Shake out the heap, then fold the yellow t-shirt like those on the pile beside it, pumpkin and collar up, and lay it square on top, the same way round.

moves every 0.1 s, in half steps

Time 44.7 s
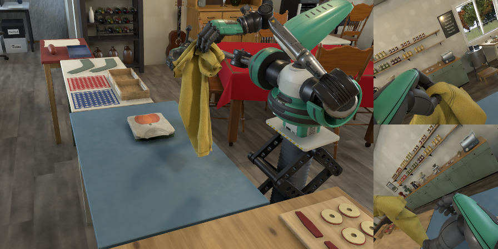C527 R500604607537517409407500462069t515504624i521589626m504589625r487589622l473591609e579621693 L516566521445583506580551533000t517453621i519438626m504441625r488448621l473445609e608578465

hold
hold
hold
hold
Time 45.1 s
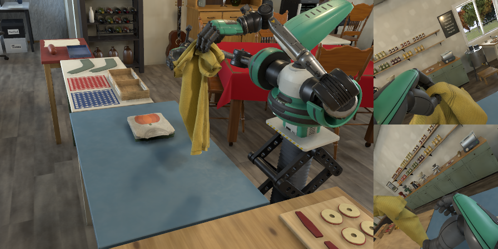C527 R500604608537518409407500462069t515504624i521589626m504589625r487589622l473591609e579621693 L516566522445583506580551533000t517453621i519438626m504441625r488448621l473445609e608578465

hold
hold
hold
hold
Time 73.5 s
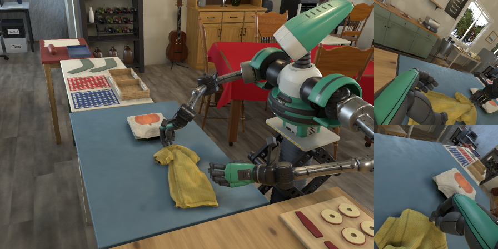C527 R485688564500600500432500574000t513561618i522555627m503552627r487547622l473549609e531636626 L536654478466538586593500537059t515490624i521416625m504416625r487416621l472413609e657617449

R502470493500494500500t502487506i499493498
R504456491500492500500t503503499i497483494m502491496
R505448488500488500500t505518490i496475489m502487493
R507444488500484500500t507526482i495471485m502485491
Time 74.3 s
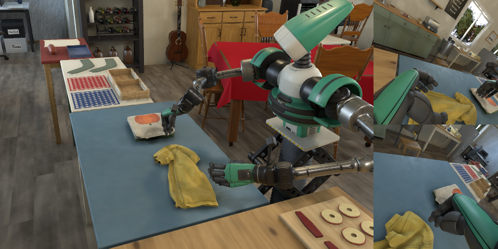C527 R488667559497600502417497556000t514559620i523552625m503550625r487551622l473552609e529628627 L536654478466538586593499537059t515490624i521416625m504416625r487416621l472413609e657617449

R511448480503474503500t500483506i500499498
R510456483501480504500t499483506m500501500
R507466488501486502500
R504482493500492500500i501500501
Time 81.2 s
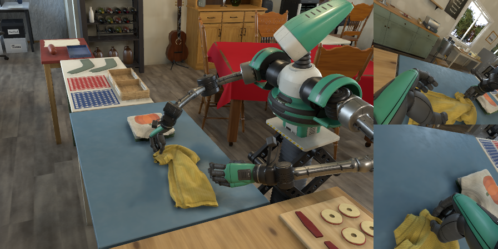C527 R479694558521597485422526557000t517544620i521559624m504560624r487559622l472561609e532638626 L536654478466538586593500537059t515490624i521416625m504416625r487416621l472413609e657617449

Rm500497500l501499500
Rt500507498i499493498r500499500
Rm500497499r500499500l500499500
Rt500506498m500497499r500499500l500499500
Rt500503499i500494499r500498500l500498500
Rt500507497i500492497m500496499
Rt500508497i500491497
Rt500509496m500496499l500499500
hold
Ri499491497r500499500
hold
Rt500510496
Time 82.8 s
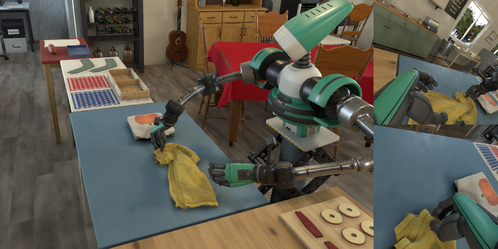C527 R480688557518598487420522555000t517544621i521559625m504558624r487554622l472556609e531636626 L536654478466538586593500537059t515490624i521416625m504416625r487416621l472413609e657617449

R514438490507490511500r500499500
R514432490507488511500
R516430490507484513500m500496499
R517430487507482513500e490468503
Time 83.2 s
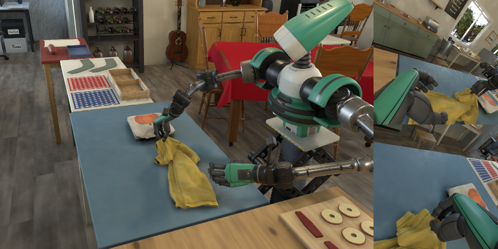C527 R483675556510599493413512548000t517544621i521559625m504558625r487553622l472556609e530632627 L536654478466538586593500537059t515490624i521416625m504416625r487416621l472413609e657617449

R519432487507480513500
R519434487507480513500t500511496
R518440489507482513500m501496498
R514450490504486509500
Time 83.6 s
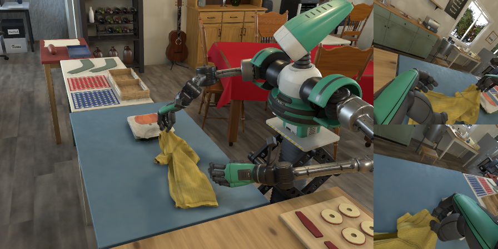C527 R486662553501600499407502537000t517544622i522559625m504558625r487553622l472556609e528626627 L536654478466538586593500537059t515490624i521416625m504416625r487416621l472413609e657617449

R509464494503492505500i499489496m500495498l500499500
R503482497m500495498
Rr500499500
R502500501500498500500
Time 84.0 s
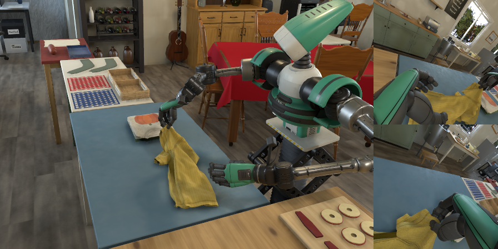C527 R487658553500600500406500534000t517544622i521559625m504557625r487553622l472555609e528625627 L536654478466538586593500537059t515490624i521416625m504416625r487416621l472413609e657617449

hold
R500500500500500500500
hold
R500500500
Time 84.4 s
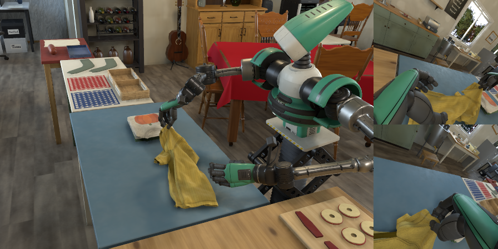C527 R487659553500600500406500534000t517544622i521559625m504557625r487553622l472555609e528625627 L536654478466538586593500537059t515490624i521416625m504416625r487416621l472413609e657617449

hold
R502498499
R504482493499496502500
R511460485497490505500
R516440475494484510500e496474501
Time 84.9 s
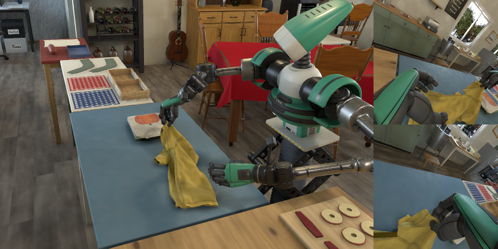C527 R488655551498600499405499531000t517544622i521559625m504557625r487553622l472555609e528624627 L536654478466538586593500537059t515490624i521416625m504416625r487416621l472413609e657617449

R519428470493478512500
R521420468493476514500
R522418467493476512500
R522416465493476512500
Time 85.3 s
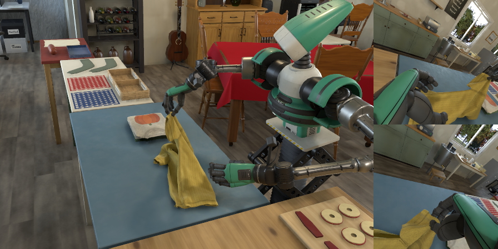C527 R492640545490599494402491516000t517544622i521559625m504557625r487553622l472555609e527618626 L536654478466538586593500537059t515490624i521416625m504416625r487416621l472413609e657617449

R522416465491474513500
R522414467491476513500e499466496
R522414472489476513500e500464500
R519412477489478513500
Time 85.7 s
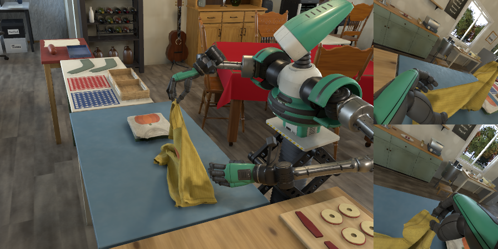C527 R496620537482597484402481497000t517544622i521559625m504557625r487553622l472555609e527611625 L536654478466538586593500537059t515490624i521416625m504416625r487416621l472413609e657617449

R518412481487478512500
R518410481487478512500
R516410481484478510500
R516410483484480510500
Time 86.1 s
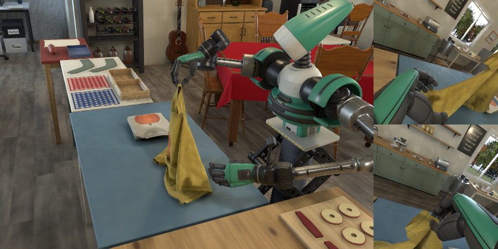C527 R500601532478593471405473485000t517544622i521559625m504557625r487553622l472555609e527606625 L536654478466538586593499537059t515490624i521416625m504416625r487416621l472413609e657617449

R515410486485480512500e503472503
R513410488485480512500t500511495e503470505
R511408495484480510500
R510410499484480508500
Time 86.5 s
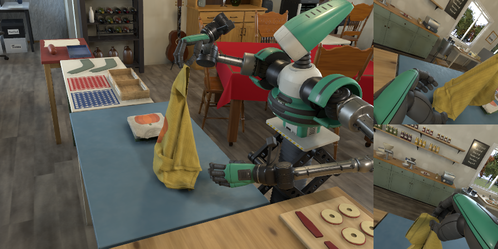C527 R502583530476588458410464475000t518544621i521559625m504557625r487553622l472555609e527601626 L536654478466538586593499537059t515490624i521416625m504416625r487416621l472413609e657617449

R509408504481480507500
R508410506481482507500
R506416507483482506500
R505428505485484506500
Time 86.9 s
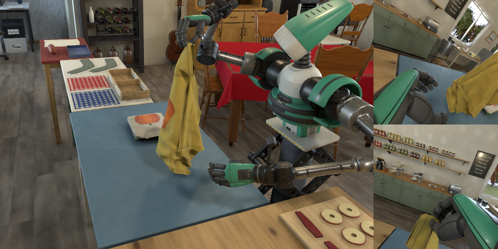C527 R504565530479581445416456468000t518544621i521559625m504557625r487553622l472555609e528597626 L536654478466538586593500537059t515490624i521416625m504416625r487416621l472413609e657617449

R505440505489488505500e503486505
R503464503493494504500
hold
R500498500
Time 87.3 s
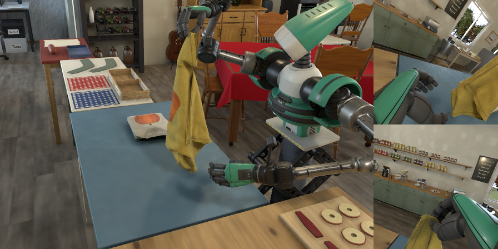C527 R504559531479578441418453467000t518544621i521559625m504557625r487553622l472555609e529595626 L536654478466538586593500537059t515490624i521416625m504416625r487416621l472413609e657617449

hold
hold
hold
hold
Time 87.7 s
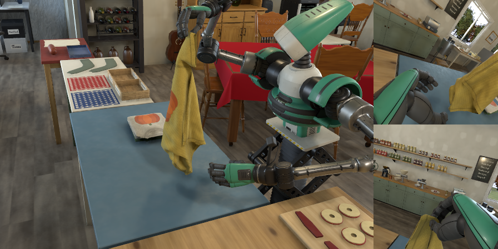C527 R504559530479578441418453467000t518544621i521559625m504557625r487553622l472555609e529595626 L536654478466538586593500537059t515490624i521416625m504416625r487416621l472413609e657617449

hold
hold
hold
hold
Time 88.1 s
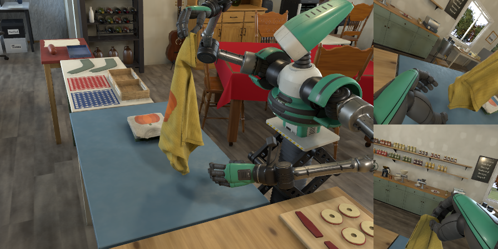C527 R504559530479578441418453467000t518544621i521559625m504557625r487553622l472555609e529595626 L536654478466538586593500537059t515490624i521416625m504416625r487416621l472413609e657617449

hold
hold
hold
hold
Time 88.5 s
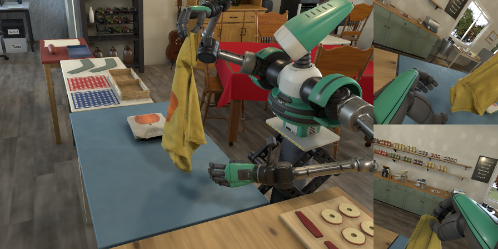C527 R504559530479578441418453467000t518544621i521559625m504557625r487553622l472555609e529595626 L536654478466538586593500537059t515490624i521416625m504416625r487416621l472413609e657617449

hold
hold
hold
hold
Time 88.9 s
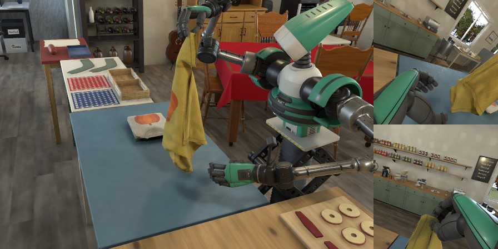C527 R504559530479578441418453467000t518544621i521559625m504557625r487553622l472555609e529595626 L536654478466538586593500537059t515490624i521416625m504416625r487416621l472413609e657617449

hold
hold
hold
hold
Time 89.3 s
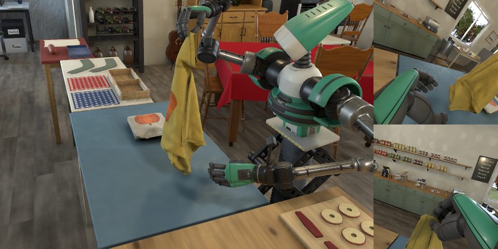C527 R504559530479578441418453467000t518544621i521559625m504557625r487553622l472555609e529595626 L536654478466538586593500537059t515490624i521416625m504416625r487416621l472413609e657617449

hold
hold
hold
hold
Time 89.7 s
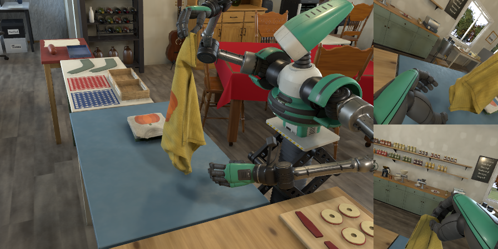C527 R504559530479578441418453467000t518544621i521559625m504557625r487553622l472555609e529595626 L536654478466538586593500537059t515490624i521416625m504416625r487416621l472413609e657617449

hold
hold
hold
hold
hold
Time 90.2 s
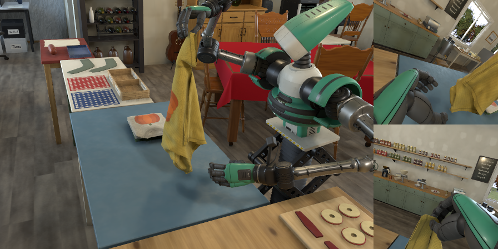C527 R504559530479578441418453467000t518544621i521559625m504557625r487553622l472555609e529595626 L536654478466538586593500537059t515490624i521416625m504416625r487416621l472413609e657617449

hold
hold
hold
hold
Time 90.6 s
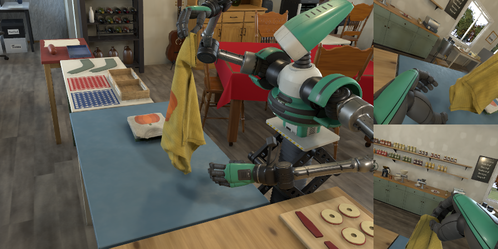C527 R504559530479578441418453467000t518544621i521559625m504557625r487553622l472555609e529595626 L536654478466538586593500537059t515490624i521416625m504416625r487416621l472413609e657617449

hold
hold
hold
hold
hold
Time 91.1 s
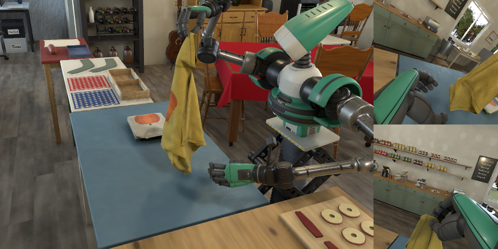C527 R504559530479578441418453467000t518544621i521559625m504557625r487553622l472555609e529595626 L536654478466538586593500537059t515490624i521416625m504416625r487416621l472413609e657617449

hold
hold
hold
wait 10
L486496508502506501500i500501500m500501500r500501500l500501500
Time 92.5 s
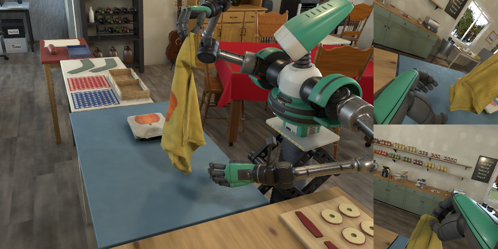C527 R504559530479578441418453467000t518544621i521559625m504557625r487552622l472555609e529595626 L536654478466538586593500537059t515490624i521416625m504416625r487416621l472413609e657617449

L469494516504512501500t500497500i500503500m500503500r500503500l500502500
L452494523507518502500t501493500i500504501m500502500l500503500e443536496
L443492527509524502500t500498500i500502500m500502500l500501500e428548500
L440492530509526502500t500495500i500503500m500502500r500503500l500503500e417556507
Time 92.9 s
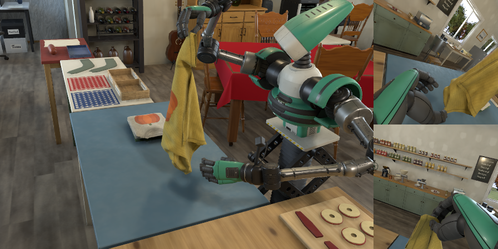C527 R504559531479578441418453467000t518544621i521559625m504557625r487553622l472555609e529595626 L530653481474535590596499528052t515486625i521419626m504418625r487418621l472416609e646624449

L436488531509526504500t501485498i500509499m500506499r500504500l500504500e409556516
L436492533509526504500t500498500i500503500m500504500e405556525
L439492537511526501500t500491499i500506500m500504500r500503500l500503500e403554534
L443494542510526499500t499505500i500499500e403548542
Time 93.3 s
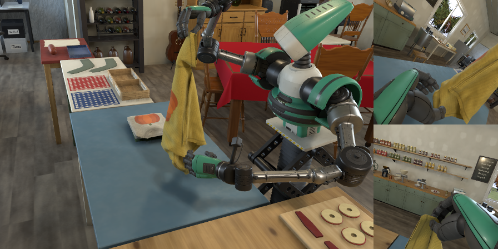C527 R504559530479578441418453467000t518544621i521559625m504557625r487553622l472555609e529595626 L516650489494527596600500506040t515479624i521425625m504423625r488422622l472420609e626635453

L446496547510526499500t500502500i500501500m500502500r500502500
L452496552511526501500i500499500l500502500
L455496551508526500500m500499500r500502500
L464496545506522500500t500496500i500502500m500501500
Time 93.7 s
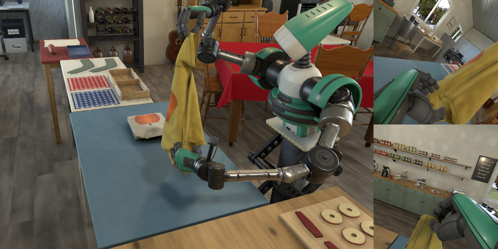C527 R504559530479578441418453467000t518544621i521559625m504557625r487553622l472555609e529595626 L506650499513520597599500487040t515480624i521425625m504425625r488424622l473422609e607640463

L472496536504516501500t500500501i500501500
L485498521504508499500t500501500m500501500
Li500499500
L500498500
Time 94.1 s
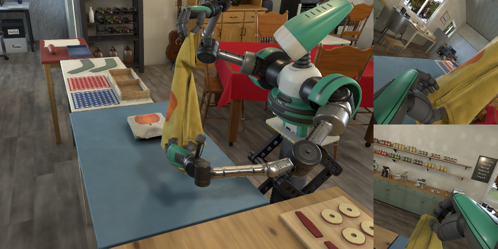C527 R504559531479578441418453467000t518544621i521559625m504557625r487553622l472555609e529595626 L503649504521517596598500479039t515480624i521426625m504426625r488425622l473423609e598639469

hold
hold
hold
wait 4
L502500508i500501500l500501500
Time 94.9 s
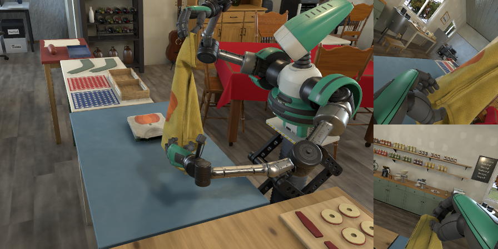C527 R504559530479578441418453467000t518544621i521559625m504557625r487553622l472555609e529595626 L503649504520517596598500480040t515481624i521425625m504426625r488425622l473423609e599639469

L503500518t500499500m500501500r500501500
L505500528t500495500i500502500l500501500
L507500535t500498500m500502500r500501500l500501500
L506500540t500495500i500503500r500501500l500501500
